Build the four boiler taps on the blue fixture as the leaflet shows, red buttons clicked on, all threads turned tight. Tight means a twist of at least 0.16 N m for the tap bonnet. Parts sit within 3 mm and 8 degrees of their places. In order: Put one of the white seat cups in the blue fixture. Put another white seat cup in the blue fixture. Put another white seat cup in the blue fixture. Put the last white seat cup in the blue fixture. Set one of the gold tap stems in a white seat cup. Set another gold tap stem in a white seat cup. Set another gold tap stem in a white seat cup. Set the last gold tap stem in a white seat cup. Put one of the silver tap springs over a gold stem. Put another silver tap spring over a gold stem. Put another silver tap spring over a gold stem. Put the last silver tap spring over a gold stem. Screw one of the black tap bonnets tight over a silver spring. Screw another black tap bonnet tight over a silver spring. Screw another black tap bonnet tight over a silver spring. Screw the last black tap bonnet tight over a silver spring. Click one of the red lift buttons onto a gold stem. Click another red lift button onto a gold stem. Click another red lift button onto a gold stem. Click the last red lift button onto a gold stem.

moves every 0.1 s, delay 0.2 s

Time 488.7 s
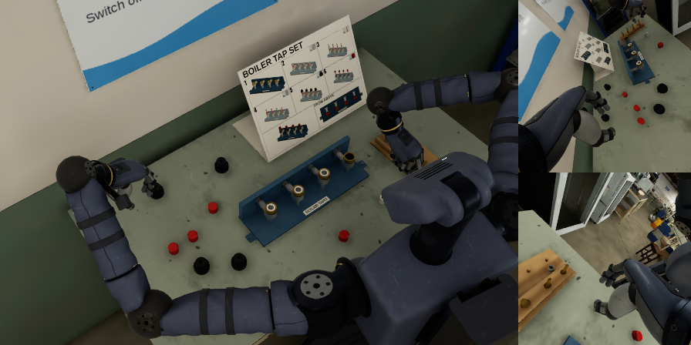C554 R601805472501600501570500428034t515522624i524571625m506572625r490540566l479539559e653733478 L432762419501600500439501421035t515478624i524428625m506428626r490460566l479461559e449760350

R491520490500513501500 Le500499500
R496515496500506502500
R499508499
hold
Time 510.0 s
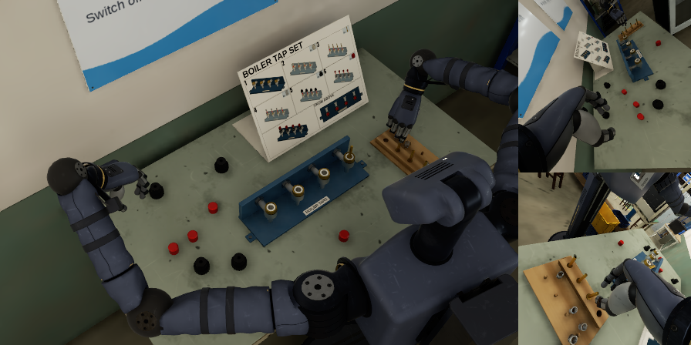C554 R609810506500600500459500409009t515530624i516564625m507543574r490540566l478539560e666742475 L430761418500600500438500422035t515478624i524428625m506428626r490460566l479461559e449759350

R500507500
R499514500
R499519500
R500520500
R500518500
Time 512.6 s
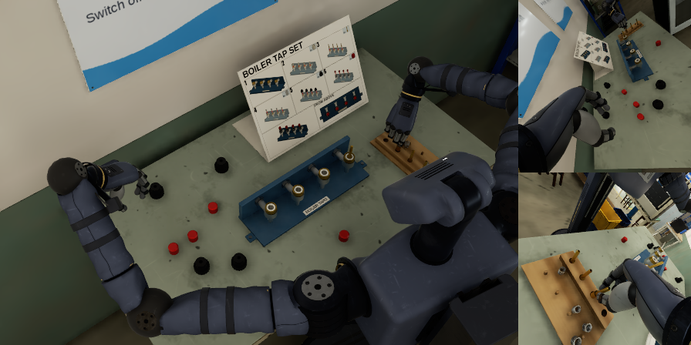C554 R608816506500600500459500409000t515537624i517555625m507543569r490540561l479539556e665745476 L430761418500600500438500422035t515478624i524428625m506428626r490460566l479461559e449759350

R480476473m500500497r500501497l500501498
R471480461
R464483456m500500497l500501498
R460485456m500501498r499501498
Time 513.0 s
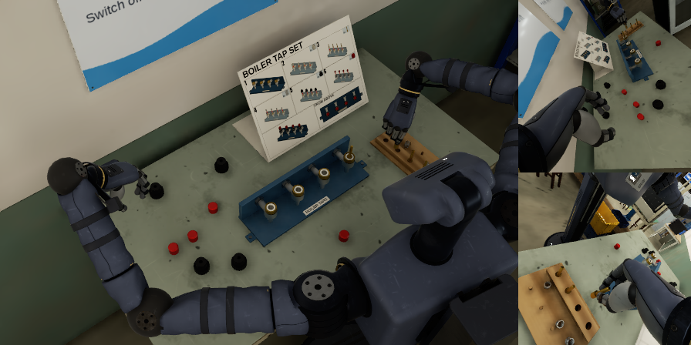C554 R602805497500600501459501409000t515537624i517555625m507543566r490541558l479540553e667739474 L430761418500600500438500422035t515478624i524428625m506428626r490460566l479461559e449759350

R455486460
R450487466e468486508
R445487475t502510497m500501499r500502499l500501499
R441486483
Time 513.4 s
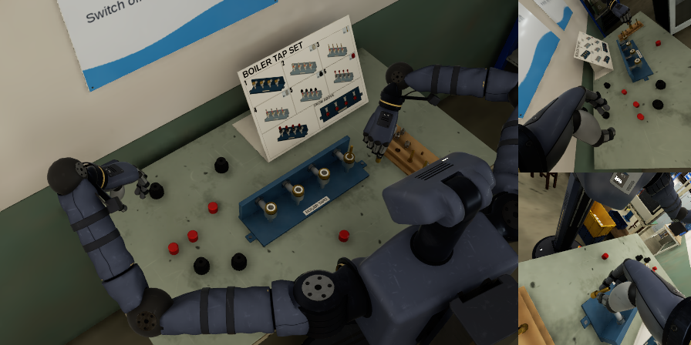C554 R584799480500600501459501409000t515537624i517555625m507544564r490542556l479541552e663734475 L430761418500600500438500422035t515478624i524428625m506428626r490460566l479461559e449759350

R443489489
R448492493
R458498496
R471503497
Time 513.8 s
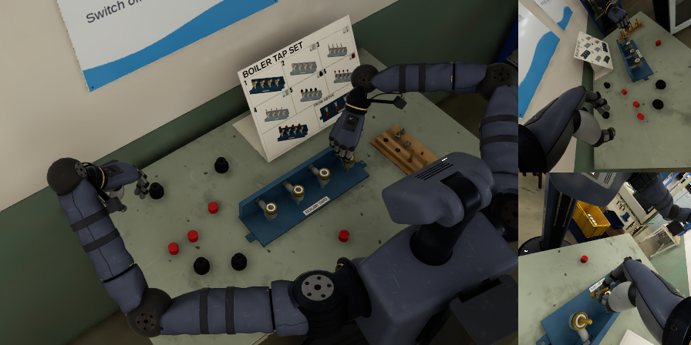C554 R560794473501600500459501409000t515537624i517555625m507545563r490543556l478542551e643730479 L430761418500600500438500422035t515478624i524428625m506428626r490460566l479461559e449759350

R483507498
R492510499
R498509500
R500505500
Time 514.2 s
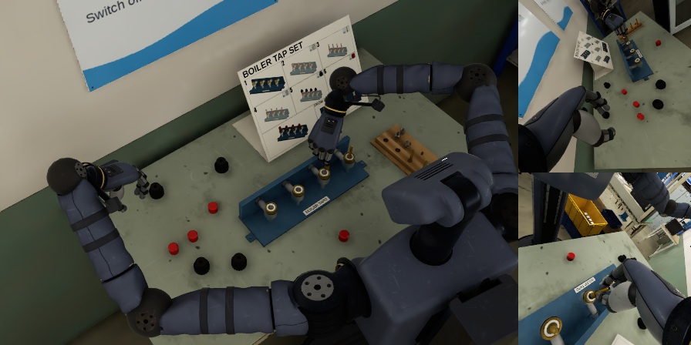C554 R548796472500600500459500409000t515537624i517555625m507545563r490543556l478542551e629731480 L430761418500600500438500422035t515478624i524428625m506428626r490460566l479461559e449759350

hold
hold
hold
hold
R500502500
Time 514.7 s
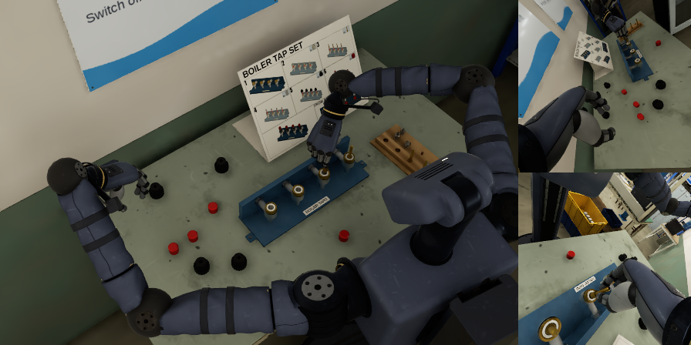C554 R548798472500600500459500409000t515537624i517555625m507545563r490543556l478542551e629732480 L430761418500600500438500422035t515478624i524428625m506428626r490460566l479461559e449759350

R499504499
R499505499
R500506499
R501508500
R501509500
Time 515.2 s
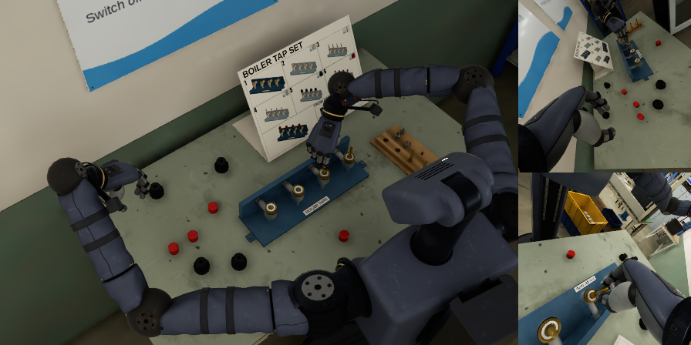C554 R548799472500600500459500409000t515537624i517555625m507545563r490543556l478542551e629733480 L430761418500600500438500422035t515478624i524428625m506428626r490460566l479461559e449759350

R500509500
R500508500
hold
R500501500
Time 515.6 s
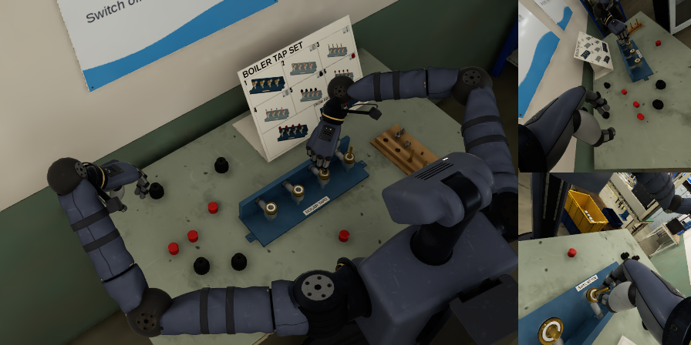C554 R548803472500600500459500409000t515537624i517555625m507545563r490543556l478542551e629735480 L430761418500600500438500422035t515478624i524428625m506428626r490460566l479461559e449759350

hold
hold
Rt501505498i500495498
Rt500499500i500499500
Rt500498500i500502500
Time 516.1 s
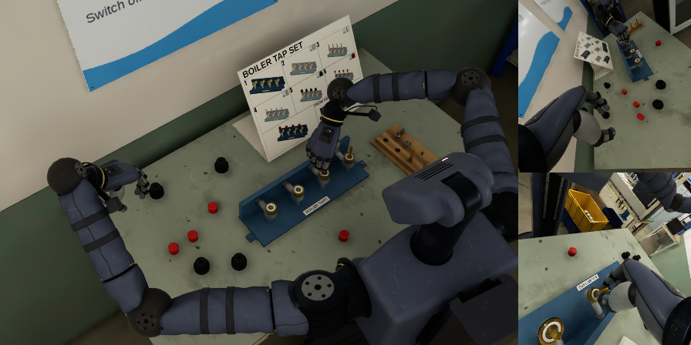C554 R548804472500600500459500409000t515537624i517555625m507545563r490543556l478542551e629735481 L430761418500600500438500422035t515478624i524428625m506428626r490460566l479461559e449759350

Rt500498500i500503500
Rt500497500i500504500
Rt500495500i499506500m500500502r500499502l500499501
Ri499506500m500498506r500496504l501497503
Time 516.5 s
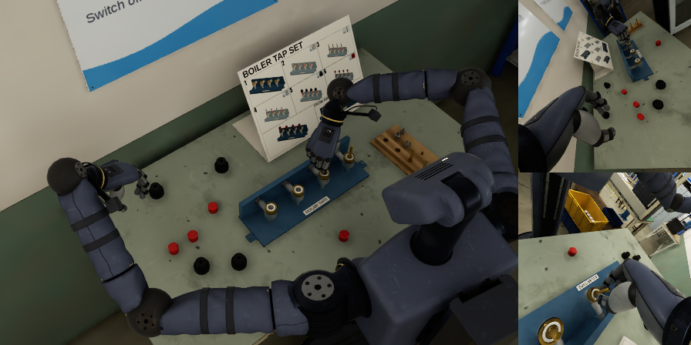C554 R548804472500600500459500409001t515535624i517557625m507545563r490543556l478542551e629735481 L430761418500600500438500422035t515478624i524428625m506428626r490460566l479461559e449759350

Rm500499504r500499505l501498505
Rm499499507r500499503
Rr500501505l500500502
R501496500m500500505l500500503
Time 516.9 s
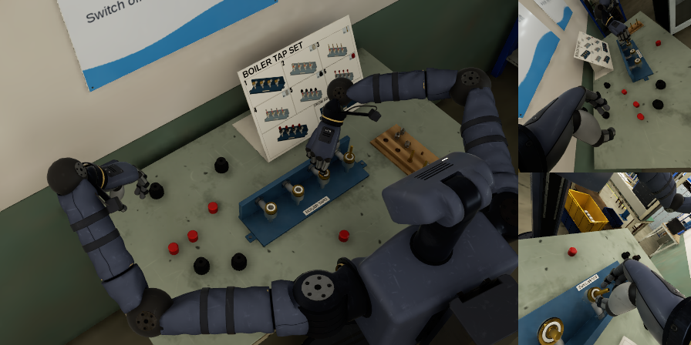C554 R548804472500600500459500409009t515530624i516564625m507544568r490541560l479539554e629735481 L430761418500600500438500422035t515478624i524428625m506428626r490460566l479461559e449759350

R502488500m500500502
R506481502m500500502r500500502l500500503e506487497
R513477505
R525476509r500499501
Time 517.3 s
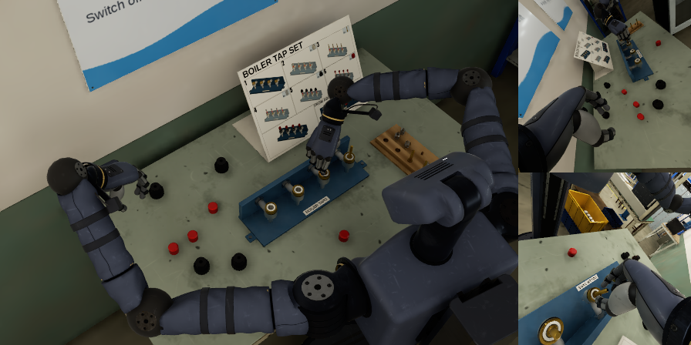C554 R548802472500600500459500409009t515530624i516564625m506544573r490541564l478539557e629734480 L430761418500600500438500422035t515478624i524428625m506428626r490460566l479461559e449759350

R540477515m500500501r500499501
R552480519
R558485521
R559493521
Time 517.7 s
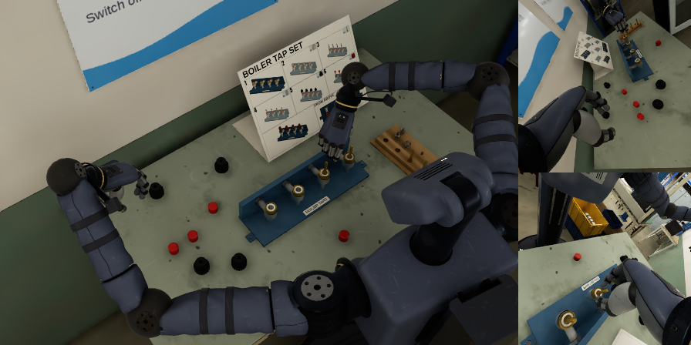C554 R558792475500600501459500409009t515530624i516564625m506543574r490541565l478539559e639729479 L429762417500600500438500422035t515478624i524428625m506428626r490460566l479461559e449759350

R559502522
R559511522e540510489
R557520521e535512489
R555526520e530515490
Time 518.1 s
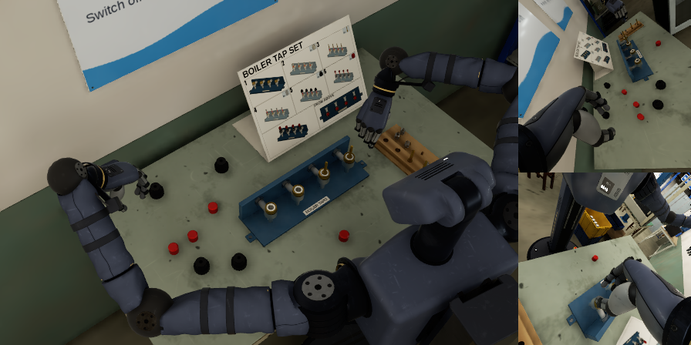C554 R583789484499600501459500409009t515530624i516564625m506543574r490540566l478539559e660731475 L430761417500600500438500422035t515478624i524428625m506428626r490460566l479461559e449759350

R552530519e526517491
R543530516
R531529512
R519524507
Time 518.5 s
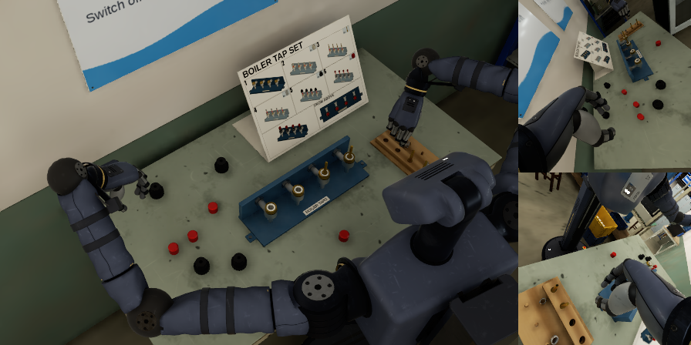C554 R607799493499600500459500409009t515530624i516564625m506543574r490540566l478539559e674737470 L430761418500600500438500422035t515478624i524428625m506428626r490460566l479461559e449759350

R509518503
R503512501
hold
hold
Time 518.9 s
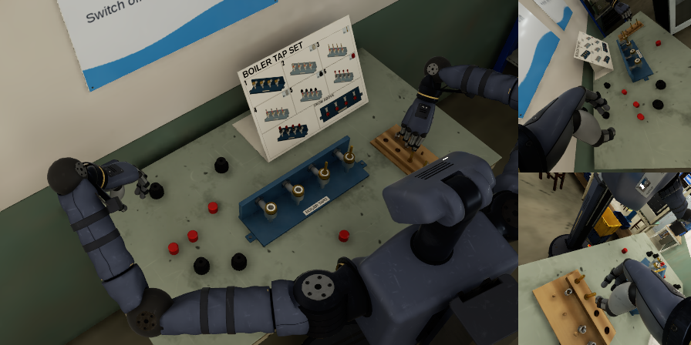C554 R616810496500600500459500409009t515530624i516564625m506543574r490540566l478539559e678742469 L430761418500600500438500422035t515478624i524428625m506428626r490460566l479461559e449759349

hold
hold
hold
R500507500
R500515500
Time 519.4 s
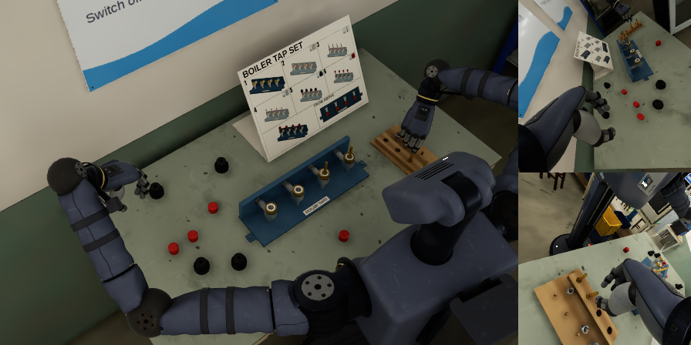C554 R616810496500600500459500409009t515530624i516564625m506543574r490540566l478539559e678742469 L430761418500600500438500422035t515478624i524428625m506428626r490460566l479461559e449759349

R500519500
R500520499
R499518499
R500514500
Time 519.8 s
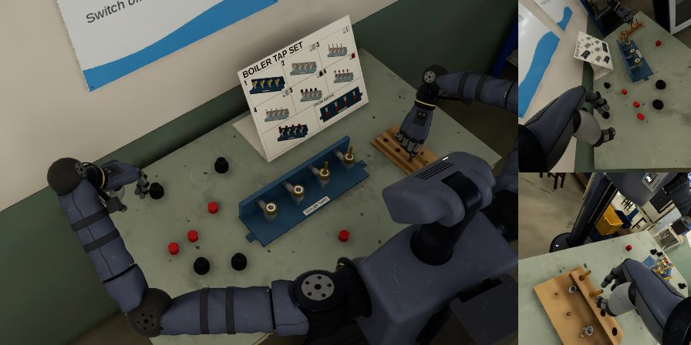C554 R616816496500600500459500409009t515530624i516564625m506543574r490540566l478539559e677744470 L430761418500600500438500422035t515478624i524428625m506428626r490460566l479461559e449759349

R500508500500500500500
hold
hold
hold
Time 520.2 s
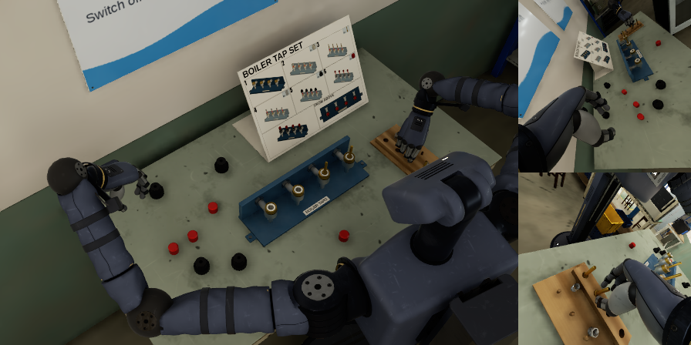C554 R616822496500600500459500409009t515530624i516564625m506543574r490540566l478539559e676746471 L430761418500600500438500422035t515478624i524428625m506428626r490460566l479461559e449758349

Rt500504500i500496500
hold
Ri500496500
Rt500503500i500496500
Rt500503500i500496500
Ri501496500
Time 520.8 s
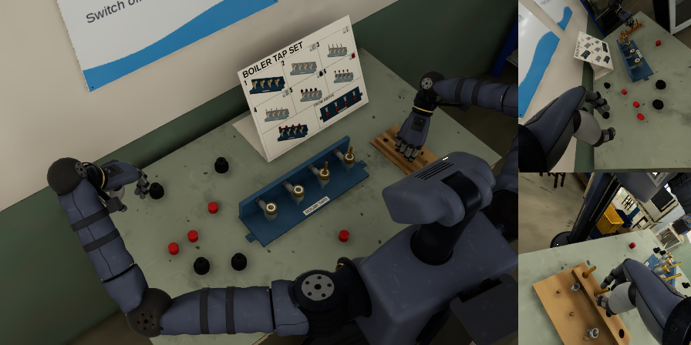C554 R616822496500600500459500409004t515533624i516561625m506543574r490540566l478539559e676746471 L430761418500600500438500422035t515478624i524428625m506428626r490460566l479461559e449759349

Rt500503500i501495500
Rt500503500
Rt500501500i500498499
Rt500505498i500494497m500500498r500500499l501500499
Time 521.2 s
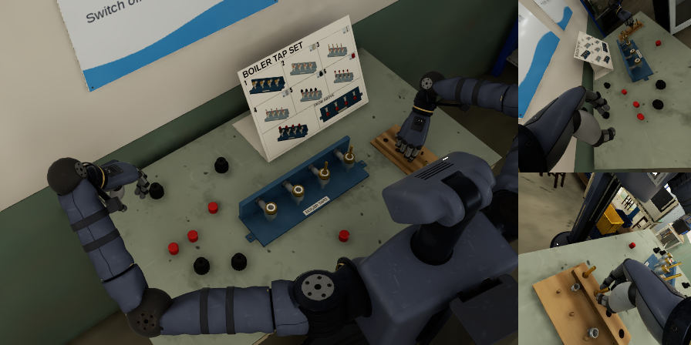C554 R616822496500600500459500409000t515536624i516557626m506543574r490540566l478539559e676746471 L430761418500600500438500422035t515478624i524428625m506428626r490460566l479461559e449758349

Rt501510497i502490496m500500497r500500497l501500497
Rt501511496i502490496
R500495500m500500497r500500497
R500487500m500500497r500500497l501501498
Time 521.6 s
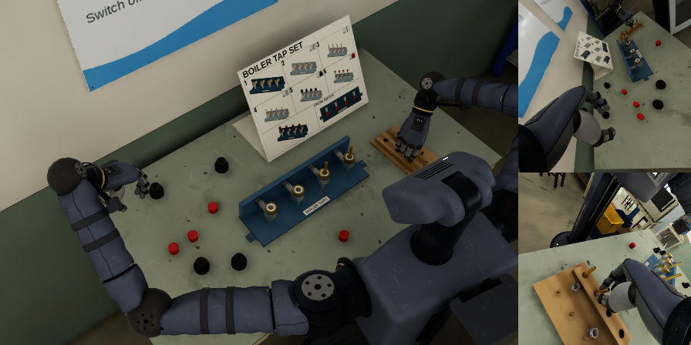C554 R616822496500600500459500409000t515536624i516555625m506543573r490540565l479539558e676746471 L430761418500600500438500422035t515478624i524428625m506428626r490460566l479461559e449759349

R499479499m500500497l501501498
R498474498i501490497m500500497r500500497l500501498e502488497
R491473492
R480474483500499500500m500500497r500501497l500500498
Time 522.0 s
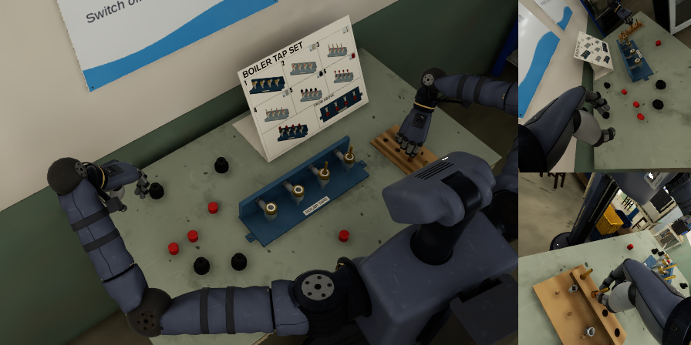C554 R616817496500600500459500409000t515537624i517555625m506544569r490540561l479540555e677745470 L430761418500600500438500422035t515478624i524428625m506428626r490460566l479461559e449758349

R469477472
R459483463500498500500m500500497r500501498l500501498
R452487458499498500500
R448489458499498500500m500501498r499501498e473486511
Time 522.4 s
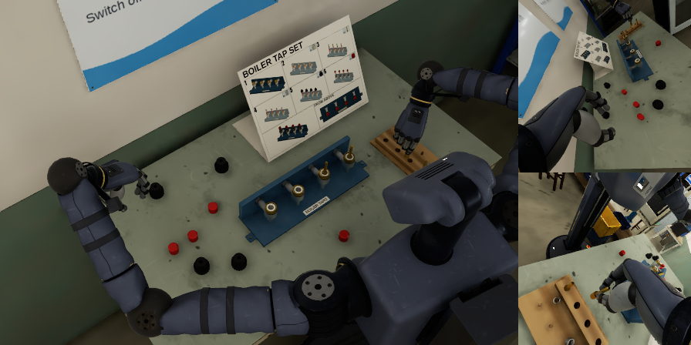C554 R608806489500600501460501409000t515537624i516555625m506544566r491541558l479540553e676739469 L430761418500600500438500422035t515478624i524428625m506428626r490460566l479461559e449759350

R446489461e463484513
R443489465500498501500e457485513
R441489470500498501500m500501499r500502499l500500499
R438489476
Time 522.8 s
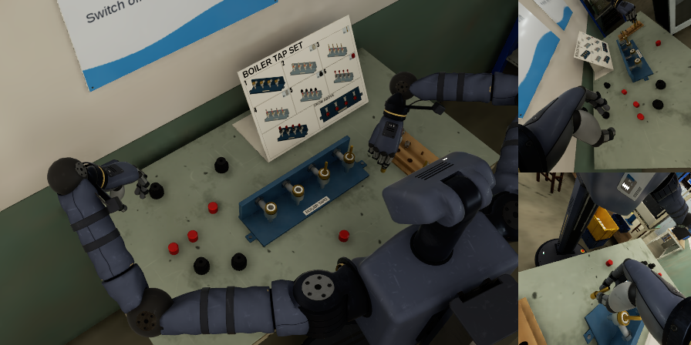C554 R587801472501600500462501407000t515537624i516555625m506545564r490542556l478541552e664734474 L430761418500600500438500422035t515478624i524428625m506428626r490460566l479461559e449759350

R436489483499499501500
R434490488499498501500
R435491490500498501500
R438493492500498501500
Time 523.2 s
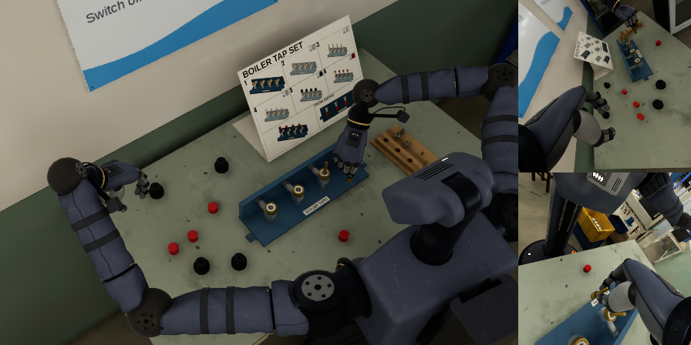C554 R561796462501600500465500406000t515537624i516555625m506546563r490543556l478541551e641729479 L430761418500600500438500422035t515478624i524428625m506428626r490460566l479461559e449759350

R449497494
R464503496
R478508499
R489511500
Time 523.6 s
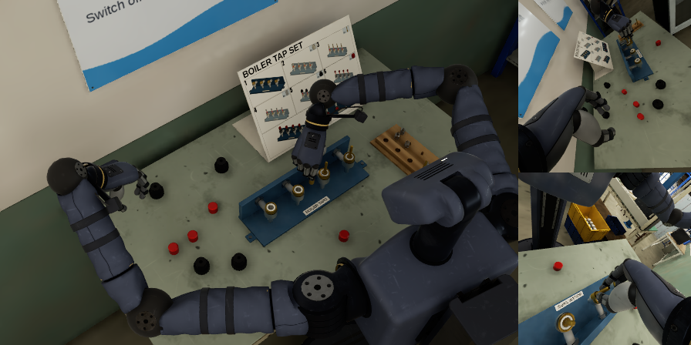C554 R534794458501600500467500405000t515537624i516555625m506546563r490543556l478541551e613731477 L429762417500600500438500422035t515478624i524428625m506428626r490460566l479461559e449759350

R496510500
hold
hold
hold
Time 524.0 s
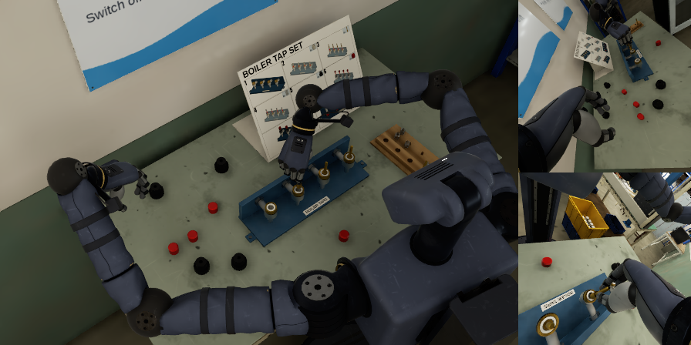C554 R529797458500600499467500406000t515537624i516555625m506546563r490543556l478541551e610733477 L430761418500600500438500422035t515478624i524428625m506428626r490460566l479461559e449759350

hold
hold
R501501502494499503500
R502502503489499505500
R503502503491500504500
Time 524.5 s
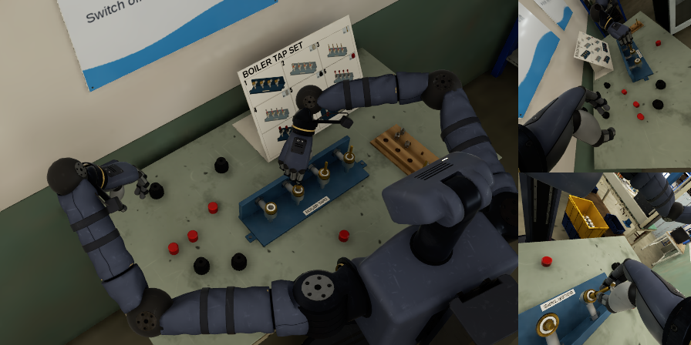C554 R529798458500600500467500406000t515537624i516555625m506546563r490543556l478541551e610734477 L430761418500600500438500422035t515478624i524428625m506428626r490460566l479461559e449759350

hold
hold
hold
hold
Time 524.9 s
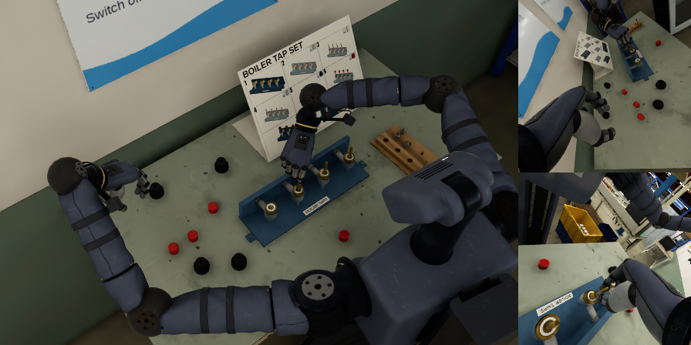C554 R530798458495599489468488406000t515537624i516555625m506546563r490543556l478541551e613739479 L430761418500600500438500422035t515478624i524428625m506428626r490460566l479461559e449759350

hold
R500502500
R500503500
R500505500
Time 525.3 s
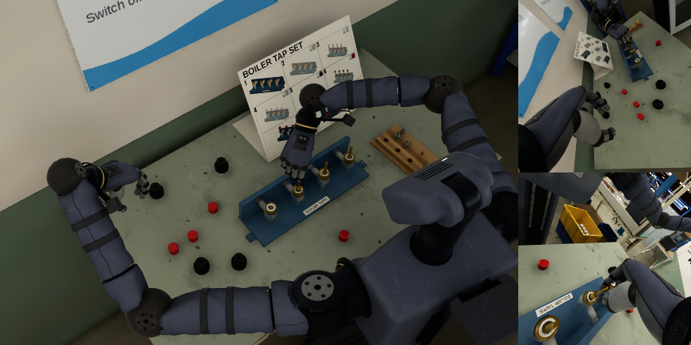C554 R530798458495599489468488406000t515537624i516555625m506546563r490543556l478541551e613739479 L430761418500600500438500422035t515478624i524428625m506428626r490460566l479461559e449759350

R500506500
R500508500
R500509500e498502500
R501509500e499501500
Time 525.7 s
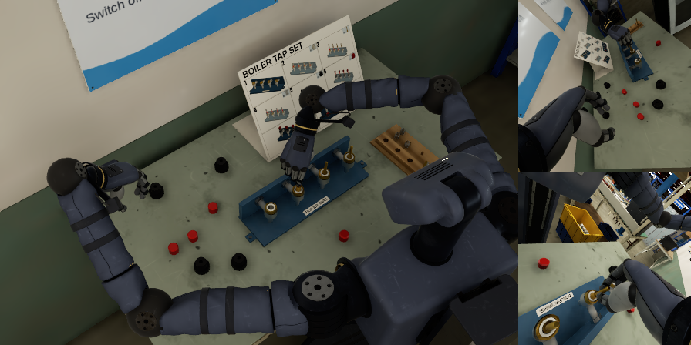C554 R529801458495599489468488406000t515537624i516555625m506546563r490543556l478541551e612740479 L430761418500600500438500422035t515478624i524428625m506428626r490460566l479461559e449759350

R501506500
R500503500
R500501500
hold
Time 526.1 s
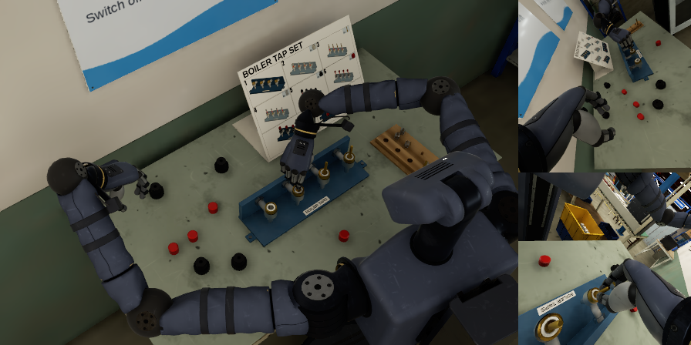C554 R530804458495599489468488406000t515537624i516555625m506546563r490543556l478541551e612741479 L430761418500600500438500422035t515478624i524428625m506428626r490460566l479461559e449759350

hold
Rt501507498i502492497
Rt500502499i500497499
Rt500499500i500501500
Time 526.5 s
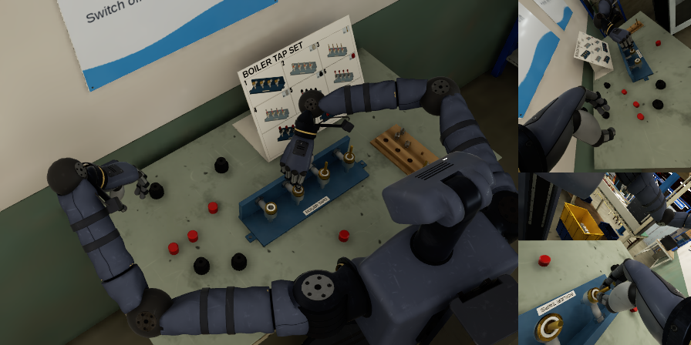C554 R529804458495599489468488406000t515537624i516555625m506546563r490543556l478541551e612741479 L430761417500600500438500422035t515478624i524428625m506428626r490460566l479461559e449759349

Rt500498500i499502500
Rt500497500i500503500
Rt500496500i499504500
Rt500494501i499507500m500498504r500498504l500499504
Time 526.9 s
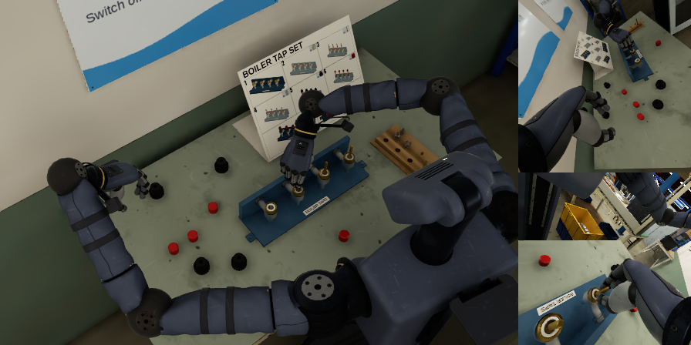C554 R530804458495599489468488406001t515535624i516557626m507546563r490543556l478541551e612741479 L430761417500600500438500422035t515478624i524428625m506428626r490460566l479461559e449759349

Rt500496501m500499504l500499503
Rm500500506r500498507l501498506
Rt500499500m500500503l501500503
R500498500m500498505r500500503l500500503
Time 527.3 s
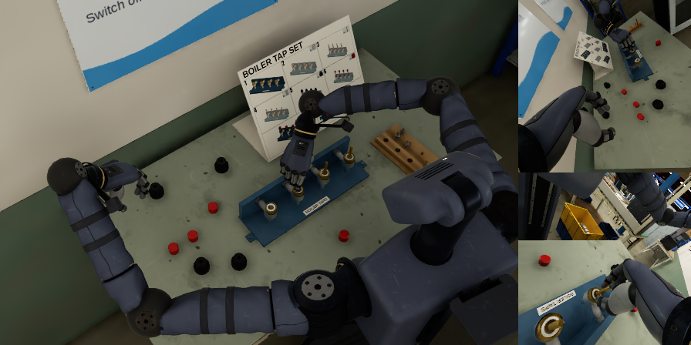C554 R530804458495599489468488406009t515530624i515564625m507544566r490541559l478540554e612741479 L430761418500600500438500422035t515478624i524428625m506428626r490460566l479461559e449759350

R501492500m500498504r500500502l500500502
R503485501m500499504r500500502
R510480503r500500502
R518478505501500500500r500500502l501500501
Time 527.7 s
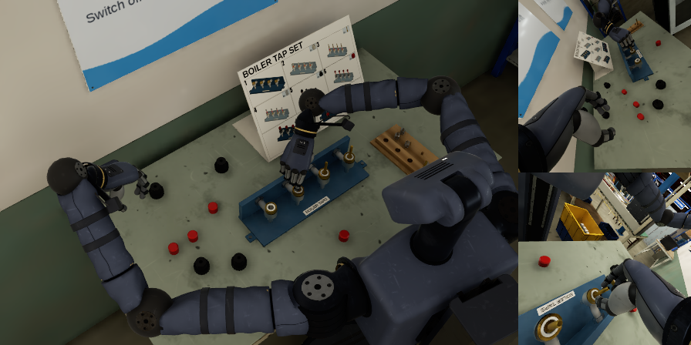C554 R530802458495599489468488406009t515530624i515565626m507542572r490541563l478540558e612740479 L430761418500600500438500422035t515478624i524428625m506428626r490460566l479461559e449759350

R532479510501501499500m499501501
R546481514501502499500r500499501l500500501
R555484517502502499500
R559487518502501499500
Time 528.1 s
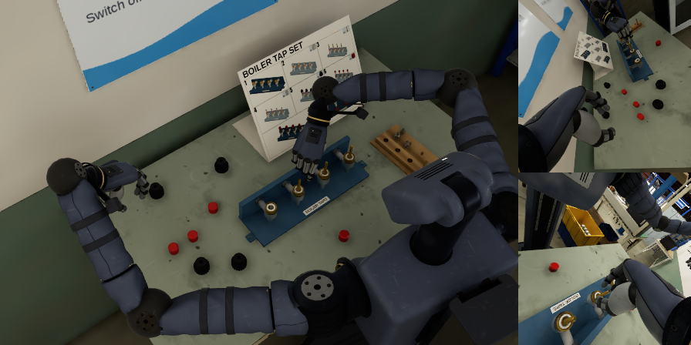C554 R540793461495599490467489406009t515530624i515565626m506543573r490541566l479540559e620735480 L429762417500600500438500422035t515478624i524428625m506428626r490460566l479461559e449759350

R560491518502501499500
R560495518502501498500e554496491
R561500518501502498500e552500488
R561504518501502498500
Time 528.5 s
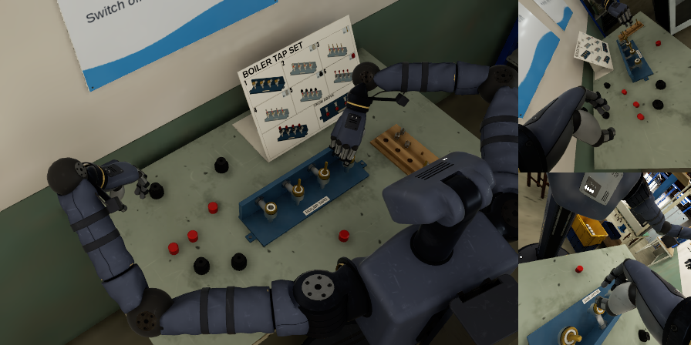C554 R565788469495600494465493407009t515530624i515565626m506543574r490540566l478539559e644732479 L430761418500600500438500422035t515478624i524428625m506428626r490460566l479461559e449759350

R560510518502501498500
R559515518502501498500
R558519518502501498500
R557522518502501498500
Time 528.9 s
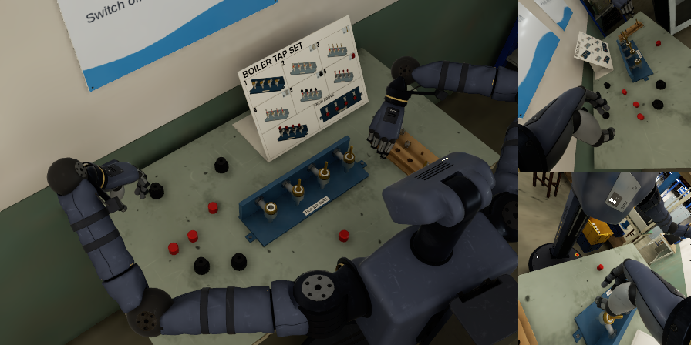C554 R591791476497600496462496408009t515530624i515565626m506543574r490540566l478540559e666734473 L430761418500600500438500422035t515478624i524428625m506428626r490460566l479461559e449759350

R554525517502502498500e531513482
R550526515
R538524512
R525522508501500498500
